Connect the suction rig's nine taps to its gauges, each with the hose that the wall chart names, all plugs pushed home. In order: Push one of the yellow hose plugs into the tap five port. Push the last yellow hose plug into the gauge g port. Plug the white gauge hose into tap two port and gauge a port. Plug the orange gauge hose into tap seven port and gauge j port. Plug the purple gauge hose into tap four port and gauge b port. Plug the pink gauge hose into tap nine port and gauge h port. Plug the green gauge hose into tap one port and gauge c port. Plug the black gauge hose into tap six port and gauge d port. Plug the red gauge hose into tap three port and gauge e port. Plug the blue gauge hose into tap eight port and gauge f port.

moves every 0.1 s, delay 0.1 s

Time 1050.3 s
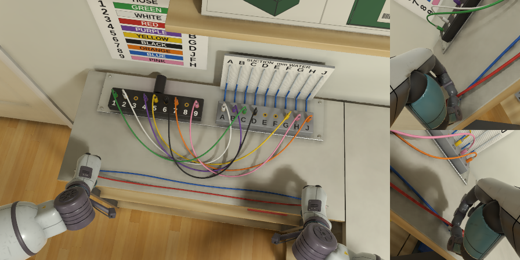C570 R592762285538592501515493599000t525548634i529566636m509556578e650696180 L412761312464592511487507401000t524451634i528433636m509444578e326699226

R499487503501500506500e503493491 L500487503499500494500
R498473507501499513500e503489486 L502473507498500488500
R495463514502499516500t501513493i501489493 L505463513498501484500t501488493i502511494e495490489
R492462522502499518500 L508462519497501482500e496490493
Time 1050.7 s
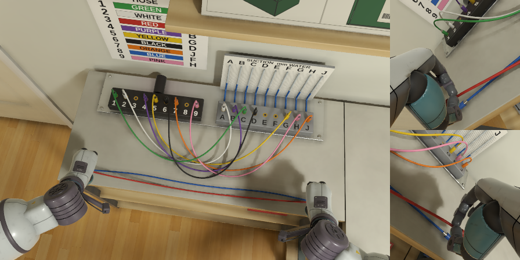C570 R590753288524597503515493599000t526548634i530566636m509556578e651692176 L414751315477597509487506401000t524451634i528433636m509444578e324697223

R488461531502499519500t501515492i500487492 L512462528497501481500t502485491i503513492e501490502
R485466536501499519500t500517490i498486492 L515466532497500481500t502483490i503515491
R483467540502500518500t500519489i498484490 L518467536498500482500t503481489i504517490
R482471541502500518500t503521487i503482488 L518470537498501483500t503479487i504518488
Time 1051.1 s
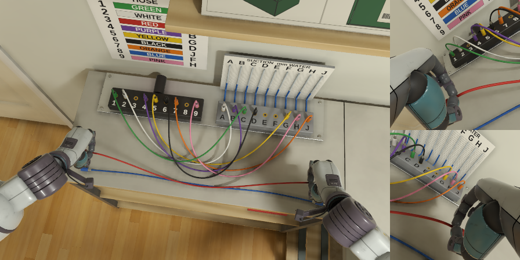C570 R582737304497600506516495599000t524548634i528566636m509556578e650688181 L422736328504600504488504401000t525451634i528434635m509444578e326693227

R481474542502499517500t504523485i504480486 L519474537498501483500t503477485i504520486
R480477543503499517500 L520477538498500483500e513497521
R479481545503500518500 L521481540498500482500e515499523
R479484546503500518500e488502529 L521484541498500482500i504521486e516502523
